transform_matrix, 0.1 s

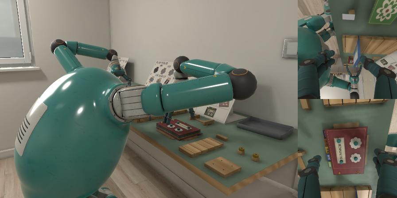R 371 -148 72, 1 1 -100, -100 4 -1, 126, tips 0 -75 146, 12 74 147, -12 73 147. L 307 270 148, -3 -64 -77, 100 -4 0, 62, tips 0 40 146, 12 -39 147, -12 -39 147. Base. Camera -255 -822 378, 55 80 -24, 83 -56 0
right matrix: -0.040 -0.999 0.008 0.371 -0.999 0.040 0.010 -0.148 -0.010 -0.008 -1.000 0.072; gripper: 0.126; thumb: 0.000 -0.075 0.146; index: 0.012 0.074 0.147; middle: -0.012 0.073 0.147
left matrix: 0.029 0.999 -0.028 0.307 0.768 -0.040 -0.640 0.270 -0.640 -0.003 -0.768 0.148; gripper: 0.062; thumb: 0.000 0.040 0.146; index: 0.012 -0.039 0.147; middle: -0.012 -0.039 0.147
base: 0.000 0.000 0.000

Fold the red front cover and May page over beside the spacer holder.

right matrix: -0.042 -0.999 0.008 0.371 -0.999 0.042 0.014 -0.148 -0.015 -0.008 -1.000 0.068; middle: -0.012 0.073 0.146
left matrix: 0.029 0.999 -0.027 0.307 0.767 -0.040 -0.640 0.269 -0.641 -0.002 -0.768 0.148
